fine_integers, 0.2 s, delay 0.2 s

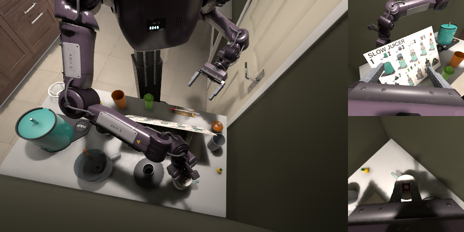R 582 -50 901, 45 14 -88, 29 -96 0, 19. L 277 129 1050, 42 -80 -43, -91 -38 -17, 110. Base. Camera 610 -202 1606, -40 27 -88, 37 92 11
58201,-4974,90057,-29437,-4364,-7439,1941,27689,12886,105039,18679,-13893,13182,11000,0,0,0

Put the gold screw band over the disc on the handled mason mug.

58193,-4960,90051,-29438,-4361,-7446,4541,27691,12898,105036,18680,-13901,13182,11000,10,-6,0
